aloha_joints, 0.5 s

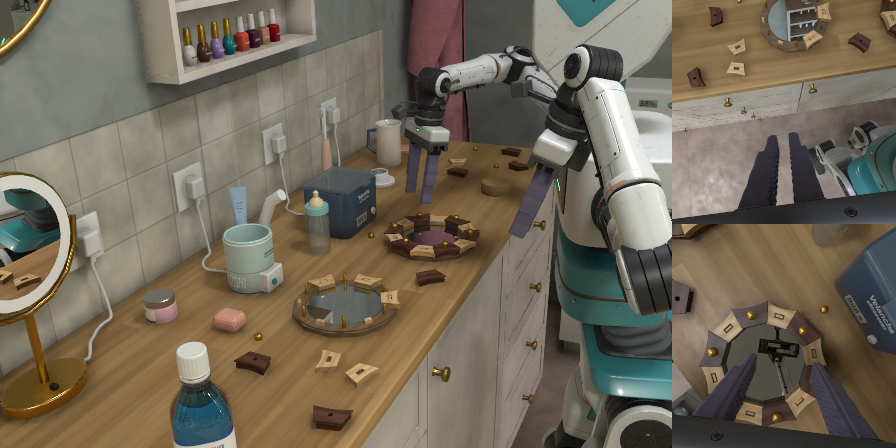R joints 125 51 -109 111 -71 84 24, 441 -216 123, 13 6 -99, 54 -84 2, 68. L joints 155 80 -85 131 -43 115 -131, 227 299 270, 31 -9 -94, -28 -96 0, 14. Torso joints 395. Base. Camera 276 1338 715, 21 -90 -39, -98 -21 -5
[2.707, 1.392, -1.480, 2.280, -0.752, 2.015, -2.280, 0.11, 2.178, 0.893, -1.899, 1.934, -1.244, 1.468, 0.417, 0.54, 0.395, 0.000, 0.000, 0.000]

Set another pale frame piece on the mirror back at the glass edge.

[2.707, 1.392, -1.480, 2.281, -0.752, 2.015, -2.279, 0.11, 2.292, 1.318, -1.947, 2.208, -1.462, 1.496, 0.639, 0.54, 0.395, 0.000, 0.000, 0.000]
